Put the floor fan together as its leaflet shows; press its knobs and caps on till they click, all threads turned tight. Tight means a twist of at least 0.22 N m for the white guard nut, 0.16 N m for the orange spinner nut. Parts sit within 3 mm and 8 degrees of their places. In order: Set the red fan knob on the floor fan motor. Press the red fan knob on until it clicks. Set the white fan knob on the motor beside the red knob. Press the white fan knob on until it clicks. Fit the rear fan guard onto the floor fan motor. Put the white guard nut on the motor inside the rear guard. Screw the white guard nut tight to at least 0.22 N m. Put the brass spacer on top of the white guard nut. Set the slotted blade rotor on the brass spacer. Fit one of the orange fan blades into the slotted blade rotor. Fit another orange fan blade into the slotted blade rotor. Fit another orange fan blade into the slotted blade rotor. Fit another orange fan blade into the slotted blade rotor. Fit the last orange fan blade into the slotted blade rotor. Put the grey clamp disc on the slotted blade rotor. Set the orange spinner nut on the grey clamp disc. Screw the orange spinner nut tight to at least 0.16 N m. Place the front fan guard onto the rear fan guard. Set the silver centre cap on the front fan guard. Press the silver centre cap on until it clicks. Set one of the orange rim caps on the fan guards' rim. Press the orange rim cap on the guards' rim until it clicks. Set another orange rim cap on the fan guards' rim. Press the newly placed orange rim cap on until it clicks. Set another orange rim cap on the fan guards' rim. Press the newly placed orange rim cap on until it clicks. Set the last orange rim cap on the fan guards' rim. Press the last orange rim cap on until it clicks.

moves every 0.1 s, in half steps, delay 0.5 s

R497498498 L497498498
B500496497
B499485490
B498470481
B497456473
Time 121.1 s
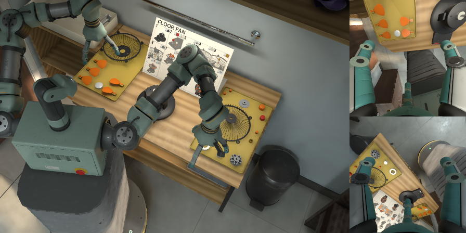C556 R545770395500600500400500508142t500418647i571541647m429541647e531725461 L435764506500600500600500491142t500582647i571459647m429459647e368716489

B497448467
B496445464
B497448466
B497457472
B498471481
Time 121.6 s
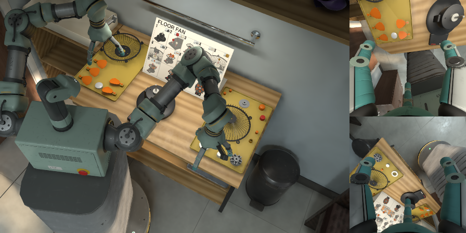C556 R550769390501600499401501512142t500418647i571541647m429541647e538726458 L444764505501600500599499488142t500582647i571459647m429459647e375716489

B499486491
hold
hold
hold
hold
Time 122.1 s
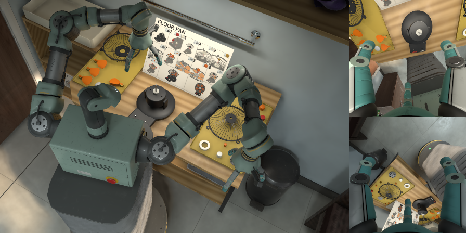C556 R577771371499600500403499523142t500418647i571541647m429541647e569725440 L484764496499600500597501477142t500582647i571459647m429459647e411716489

hold
R504500495
hold
hold
hold
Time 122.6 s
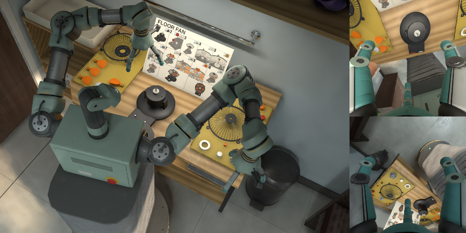C556 R576770370500600500403500523142t500418647i571541647m429541647e573725437 L484764497500600500597500477142t500582647i571459647m429459647e415716489

hold
hold
hold
hold
R494496495499502502500
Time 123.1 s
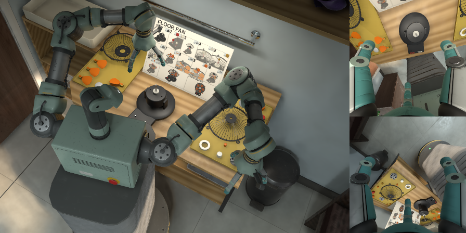C556 R577770370500600500403500523142t500418647i571541647m429541647e573725437 L485764496500600500597500477142t500582647i571459647m429459647e416716489

R491496491495504504500
R492496484491508509500e513530502
R491496479487510511500e520544503
R489496475485514514500e527554497
R485494469481518516500e529560494
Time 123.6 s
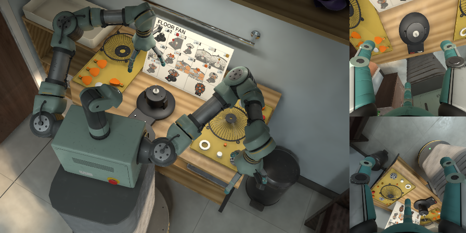C556 R577771370500600500403500523142t500418647i571541647m429541647e573725437 L485764496500600500597500477142t500582647i571459647m429459647e416716489

R481490464478522516500e531562488
R479484460474526518500e534568480
R476478458470528520500e537576473
R475472457466532522500e539586467
R472466457465536521500e539584457
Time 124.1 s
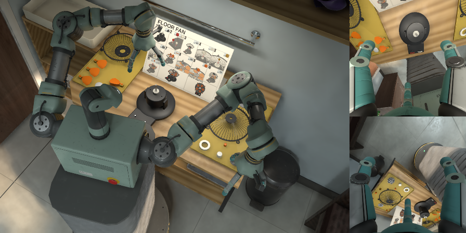C556 R575770366492599492405495531142t500418647i571541647m429541647e577731436 L485764496500600500597500477142t500582647i571459647m429459647e416716489

R471458459460540521500e538586448
R469450460457542518500e536584440
R469440465453546517500e533580430
R470432470449548515500e530572421
R468426479448552514500e527564411
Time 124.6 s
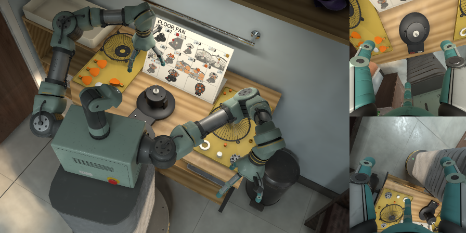C556 R571766357474593474415490551142t500418647i571541647m429541647e585746431 L485764496500600500597500477142t500582647i571459647m429459647e416716489

R469420488445552512500e523552408
R471414499440554508500e519542403
R473410510438554504500e515528397
R474410523434554502500e511516399
R475408534432552498500e507500401
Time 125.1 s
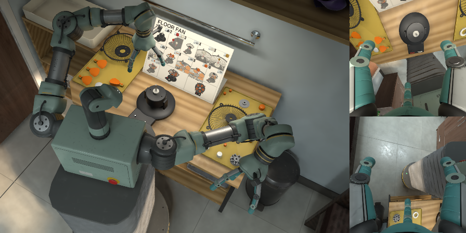C556 R564754349450576458438503578142t500418647i571541647m429541647e593764416 L485764496500600500597500477142t500582647i571459647m429459647e416716489

R478412544432552495500e504484406
R480416555431550492500e501474414
R483422564431548489500e498462422
R484426573431544487500e496450430
R487434579432542485500e495442442
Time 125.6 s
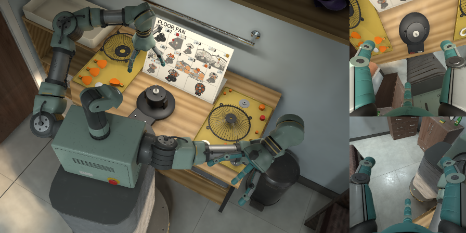C556 R558734350428551453473542587142t500418647i571541647m429541647e598772393 L485764496500600500597500477142t500582647i571459647m429459647e416716489

R489444583433540483500e493438453
R489452586433538483500e491436464
R491462587436534483500e489434475
R492470586440532484500e490434483
R493478584444528482500e491436496
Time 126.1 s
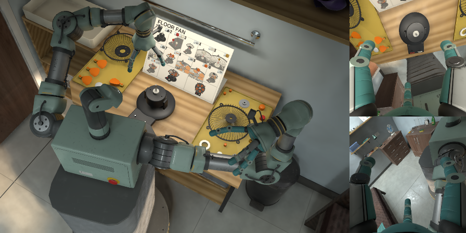C556 R554716364415534459505582556142t500418647i571541647m429541647e598765374 L485764496500600500597500477142t500582647i571459647m429459647e416716489

R494484580449524482500e490438500
R495490575452522485500e491442509
R495494568456518485500e490448510
R494496560461516486500e491454513
R494500552465514487500e493462517
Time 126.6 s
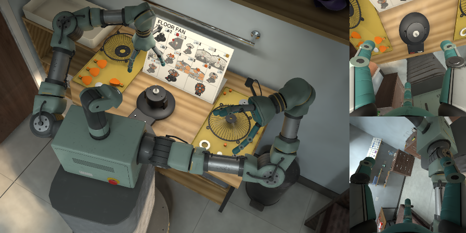C556 R553707384409527468526596507142t500418647i571541647m429541647e596751366 L485764496500600500597500477142t500582647i571459647m429459647e416716489

R493500544473512490500
R494502535479510492500
R494500525485506494500
R495500514489504495500
R495500506
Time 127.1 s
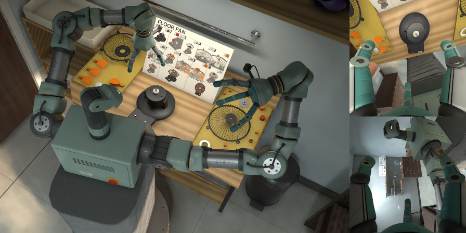C556 R553706401408527472536588469142t500418647i571541647m429541647e594738367 L485764496500600500597500477142t500582647i571459647m429459647e416716489

hold
hold
R495498496
hold
hold
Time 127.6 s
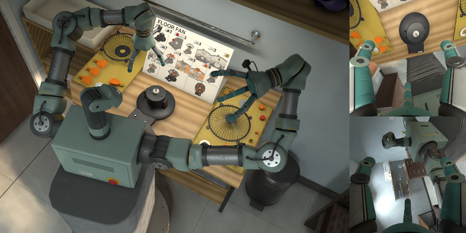C556 R552707408408529473539580455142t500418647i571541647m429541647e593733369 L485764496500600500597500477142t500582647i571459647m429459647e416716489

hold
R492498497
R491496496
R489496495
hold
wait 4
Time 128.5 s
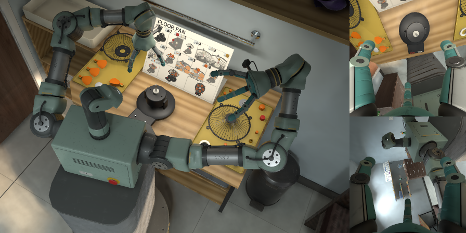C556 R552707408408529473539580454142t500418647i571541647m429541647e593732369 L485764496500600500597500477142t500582647i571459647m429459647e416716489

R496500499500502500500
R498504499
R500508500498506499500
R503514500500506497500
R503518502498510496500e501510491
R506524505499510494500e501512488
R510530507499514494500e502514487
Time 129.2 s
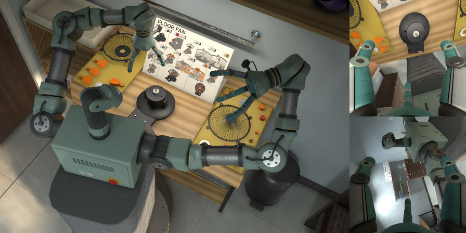C556 R552707408408529473538580454142t500418647i571541647m429541647e592732369 L485764496500600500597500477142t500582647i571459647m429459647e416716489

R512536507498514493500e504520488
R516542509498516493500e505526489
R516546512496516492500e504526488
R518550516496516492500e504530488
R518556516496516492500e506532492
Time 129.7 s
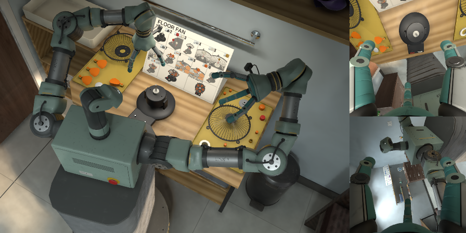C556 R554711409407531479537579451142t500418647i571541647m429541647e593734367 L485764496500600500597500477142t500582647i571459647m429459647e416716489

R519560519494516491500e506534495
R521566522494516491500e507536498
R520568527493516490500e506534499
R519572529493516490500
R516574532492514487500e507536507
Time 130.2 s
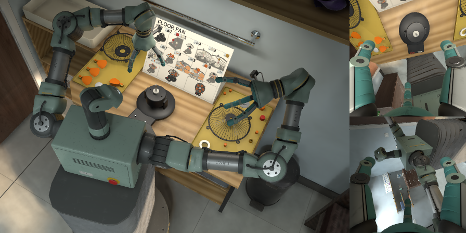C556 R558721412407535489535576444142t500418647i571541647m429541647e594740364 L485764496500600500597500477142t500582647i571459647m429459647e416716489

R514578535492512487500e509538514
R512580538492510484500e510536520
R509580541490510483500e511536525
R506578546491508481500e510536534
R504576550491506479500e509536539
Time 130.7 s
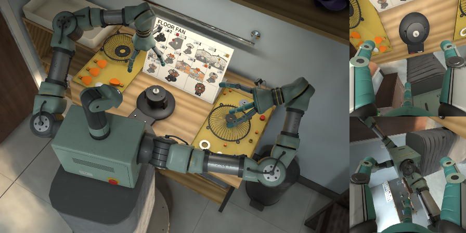C556 R564737418409541499532570437142t500418647i571541647m429541647e595748363 L485764496500600500597500477142t500582647i571459647m429459647e416716489

R501572550492504477500e508530543
R501568550492504474500e508520543 Le506498502
R501564550492504474500e505512544 Le506500499
R500562552494502471500e505508548
R500560554494502468500e505502551 Le507500498
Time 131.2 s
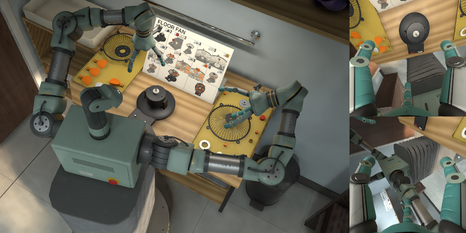C556 R567755428414551502535562430142t500418647i571541647m429541647e597755367 L485764496500600500597500477142t500582647i571459647m429459647e416716489

R503554554493502465500e504492550 Le507500498
R505544548496502465500e500486544
R508538543496500465500e499484542
R511532540497500463500e498476543
R515526538497502463500e498472540 L497496498
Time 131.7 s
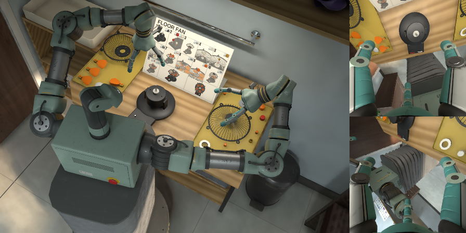C556 R568770439425566500544550425142t500418647i571541647m429541647e598760375 L485764496500600500597500477142t500582647i571459647m429459647e416716489

R517520535500502463500e497468535
R519514531500502466500e496466529
R523508526500502466500e496466526
R525504523500502466500e495466524
R527500520500502466500e494466518
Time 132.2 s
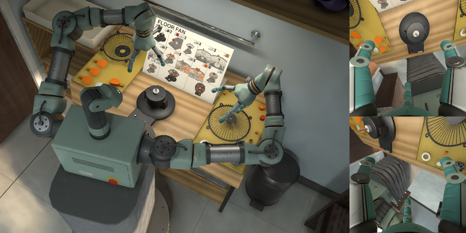C556 R571781450445584498555534423142t500418647i571541647m429541647e599757385 L485764496500600500597500477142t500582647i571459647m429459647e416716489

R527496517501502468500e494466515
R527494514501502471500e493468512
R526492512502502474500e493470512
R526490509502502477500e494472508
R522488506501502478500e494474508
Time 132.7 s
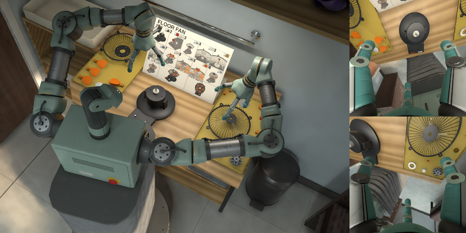C556 R577784457469595498561518422142t500418647i571541647m429541647e598750390 L485764496500600500597500477142t500582647i571459647m429459647e416716489

R520488503501502481500e495478504
R516490502502502484500e495482504
R512490501501502488500
R507492500501502491500
hold
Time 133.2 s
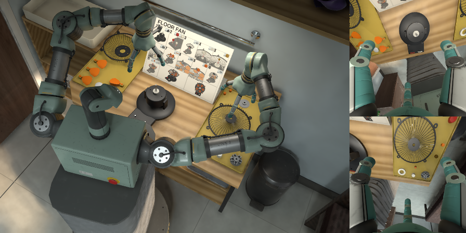C556 R584784460489599499562506422142t500418647i571541647m429541647e596743392 L485764496500600500597500477142t500582647i571459647m429459647e416716489

R501496498
hold
hold
hold
hold
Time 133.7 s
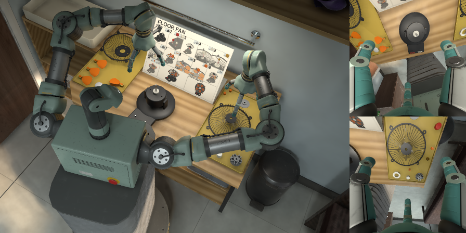C556 R588782461499600500561501421142t500418647i571541647m429541647e596739393 L485764496500600500597500477142t500582647i571459647m429459647e416716488

hold
R498496499
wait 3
R521522505498494499500t500504500i497498500m503498500
R545550516498486499500t500512500i490494500m510494500
R573582526500480500500i490494500m510494500
R585596532500476500500t500510499i491495499m509495499
R592604533501474498500t500506500i491495500m509495500
R594606534501472498500t500505500i490495500m510495500
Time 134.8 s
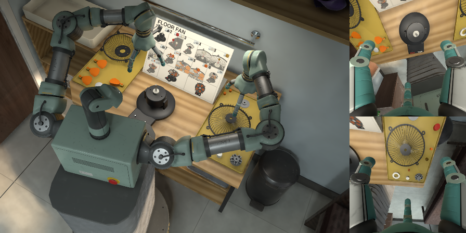C556 R589782461500600500561500421142t500418647i571541647m429541647e596739393 L485764496500600500597500477142t500582647i571459647m429459647e416716488

R594606534501472498500t500505500i490494500m510494500
R593606535501472498500t500506500i490494500m510494500
R591604534501472498500t500508500i490494500m510494500
R585600532501472498500t500508500i490494500m510494500
R566580525501478498500t500509500i490494500m510494500
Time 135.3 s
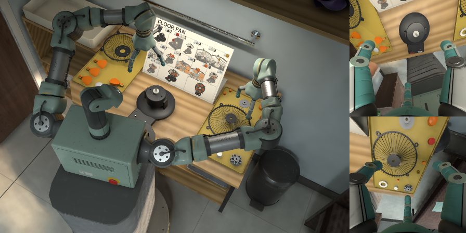C556 R606801467500600499573500432114t500433647i556532647m444532647e596744397 L485764496500600500597500477142t500582647i571459647m429459647e416716488

R544558517502484497500t500509500i490494500m510494500
R525532510504490498500t500509500i489494500m511494500
R512516504t500510500i489494500m511494500
R504506501t500512500i489494500m511494500
Rt500512500i494496500m506496500
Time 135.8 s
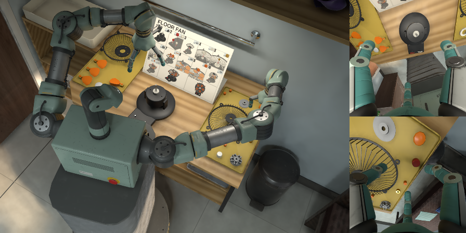C556 R626825475500600499586500448084t500444647i541524647m459524647e594753412 L485764496500600500597500477142t500582647i571459647m429459647e416716488

Rt500512500i495497500m505497500
Rt500513500i496498500m503498500
Rt500504499i493496498m507496498
Rt500516493i477487488m523487488
Rt500505499i495497498m505497498
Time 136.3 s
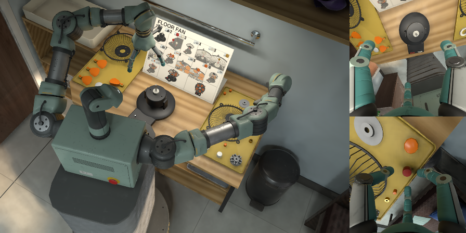C556 R632832477500600500589500454050t500460647i526515647m474515647e592759419 L485764496500600500597500477142t500582647i571459647m429459647e415716488

Rt500514495i487492493m513492493
Rt500494503i510506505m490506505
Rt500495503i511507505m489506505
hold
hold
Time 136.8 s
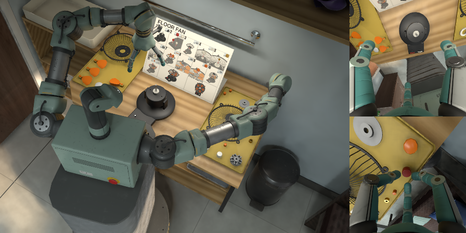C556 R632832477500600500589500454015t500478643i510506642m489506642e592759420 L485764496500600500597500477142t500582647i571459647m429459647e415716488

R492512497 L466518512
R490526497i501500500m499501500 L433538528
R490536497 L395560545
R490528500500500500500 L378570552500502500500
R493520500 L370576556
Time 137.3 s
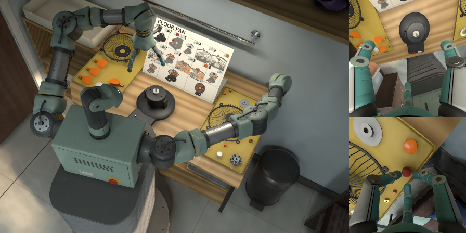C556 R632832477500600500589500453030t500476646i519512646m480511646e592759420 L485764496500600500597500477142t500582647i571459647m429459647e416716488

R497510498 L370578556500502500500
L371576555500502500500e388562508
Rt500504500i497498500m503498500 L371576555
R497496498500502500500t500505500i496498500m504498500 L370576556
Rt500505500i496498500m504498500 L374574554
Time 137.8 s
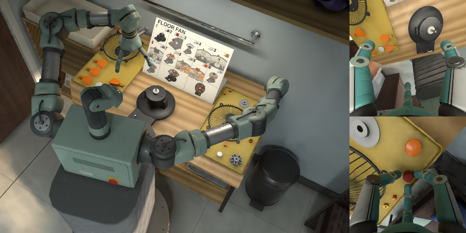C556 R631838477500600500589500453033t500476647i521512646m479512646e592762420 L468774504500600500597500476142t500582647i571459647m429459647e401722493

Rt500505500i496498500m504498500 L391562547500502500500
Rt500505500i496497500m504498500 L416548533
Rt500501499i499499499m501499499 L451526519
Rt500505497i493496496m506496496 L477510508
Rt500509495i488493493m511493493 L494500501
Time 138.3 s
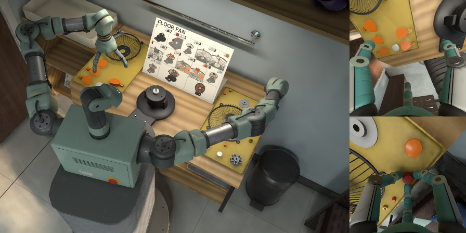C556 R631840477500600500588500453026t500479647i518511647m481511647e591763420 L440792517500600500597500475142t500582647i571459647m429459647e375734494

R494492498t500511495i486492493m514492493
R480466497
R458438497i488493494m513493494
R425420495
R396422494
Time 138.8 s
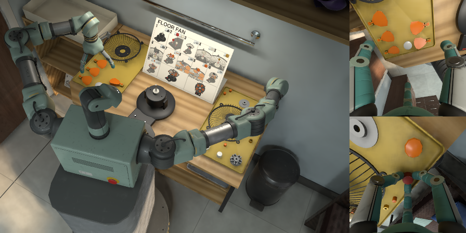C556 R631839477500600500588500453022t500482646i516510646m483510646e591763421 L426800523500600500597500474142t500582647i571459647m429459647e363741490

R370438492500502500500e512460452
R355454491e508470466
R344470493e503480482
R341478494e498484499
R340484492
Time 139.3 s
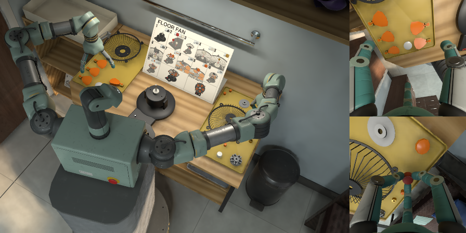C556 R623830477500600500588500453020t500483646i516509646m484509646e593758415 L426800523500600500597500474142t500582647i571459647m429459647e363740490

R341486491
R341486491
R341486491499502502500
R341486494
R341488494
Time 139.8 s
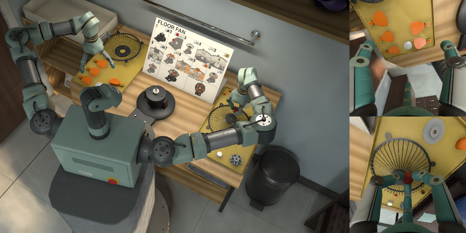C556 R591822476501600500588499452020t500483646i516509646m484509646e596751406 L426800523500600500597500474142t500582647i571459647m429459647e363741491

R343488492
R343488492
R343486492
R343488492e432490611
R343488492
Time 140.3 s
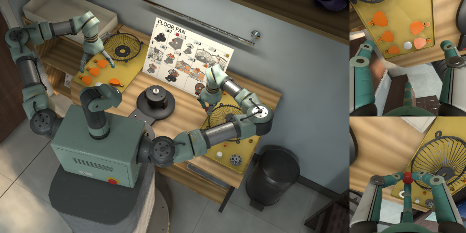C556 R556820474501600500587499451020t500483646i516509646m484509646e593749414 L426800523500600500597500474142t500582647i571459647m429459647e363740491

R343488492
R343494492
R343502492500502503500
R350524492
R359544494
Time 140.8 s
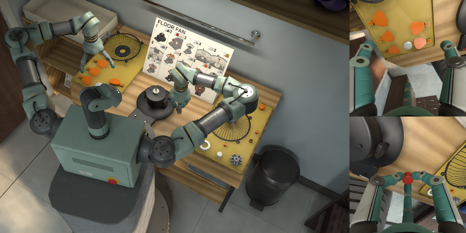C556 R522817473501600500587499451020t500483646i516509646m484509646e582747435 L426800523500600500597500474142t500582647i571459647m429459647e363740491

R389554493500502500500
R421548492
R456532495
R476520495
R490510497
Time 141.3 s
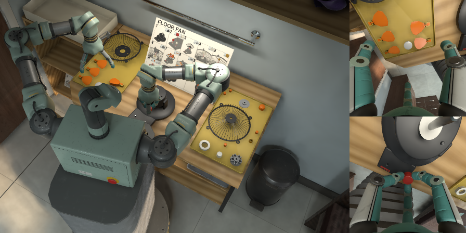C556 R487819471500600500587500451020t500483646i516509646m484509646e558748459 L426800523500600500597500474142t500582647i571459647m429459647e363740490

hold
hold
hold
hold
hold
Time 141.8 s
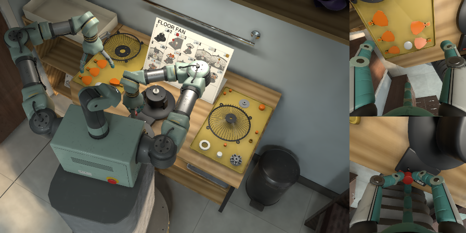C556 R473828470501600499587499450020t500483646i516509646m484509646e541755470 L426800523500600500597500474142t500582647i571459647m429459647e363740491

hold
R504498498 L502496497
R507498498 L504494495
hold
hold
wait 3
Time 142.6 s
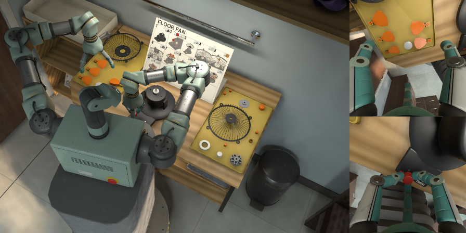C556 R473828470500600500587499450020t500483646i516509646m484509646e541756470 L426800523500600500597500474142t500582647i571459647m429459647e363740490

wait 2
R501508506
R500518510
R500522510
R500518503
R500514500
R501514498
R501510498
hold
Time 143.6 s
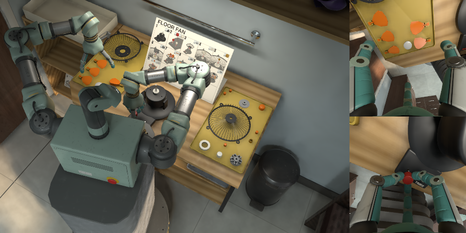C556 R473830472500600500587500450020t500483646i516509646m484509646e541757470 L426800523500600500597500474142t500582647i571459647m429459647e363740491

hold
hold
R501500496
R501502496t500507497i490495496m510494496
R502504497t500503499i497498499m503498499
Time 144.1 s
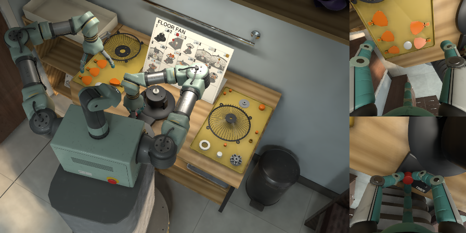C556 R473834472500600500587499450020t500483646i516509646m484509646e541760470 L426800523500600500597500474142t500582647i571459647m429459647e363740491

Rt500499500i501500500m499500500
Rt500498500i502501500m498501500
Rt500497500m498501500
hold
hold
hold
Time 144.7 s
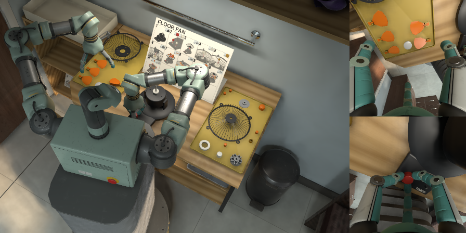C556 R473835472500600500587499450021t500482646i516510646m483510646e541760470 L426800523500600500597500474142t500582647i571459647m429459647e363740490

R500496497t500499500i501501500
R501486498m499501500
R501476498t500504500i497498500m504498500
R501472498
R502476497t500505500i496498500
R501484498t500505500i496498500m504497500
Rt500505500i496498500m504497500
R501496498t500505500i496497500m504497500
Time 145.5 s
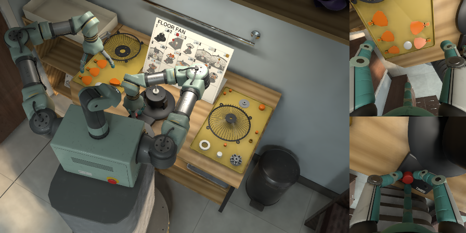C556 R473834472500600500587499450028t500478646i519511646m481511647e541760470 L426800523500600500597500474142t500582647i571459647m429459647e363740490

Rt500505500i496497500m505498500
Rt500505500i496497500m505498500
R502502497t500505500i495498500m505498500
R502510497t500505500i495498500m505497500
R501520496t500504500i495497500m505497500
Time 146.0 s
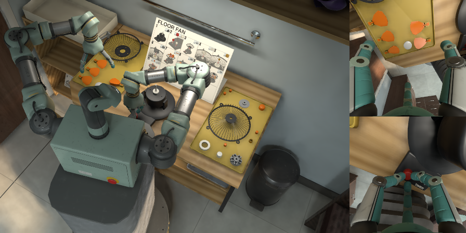C556 R473830472500600500587500450013t500486647i513508647m487507647e541757470 L426800523500600500597500474142t500582647i571459647m429459647e363740491

R500526497t500502499i497498498m503498498
R501532498t500506497i492495496m508495496
R501534498t500510494i487493492m512492492
R502532497t500512494i485491491m515490491
hold
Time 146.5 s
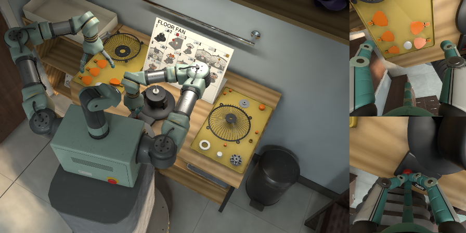C556 R473831472500600499587499450000t500493647i508505647m493504647e542758470 L426800523500600500597500474142t500582647i571459647m429459647e363740491

hold
hold
R505494496
R512462494m514491492
R546448477500498500500t500504497i493495495m507495495
R586448456t500491499i505503498m494503498
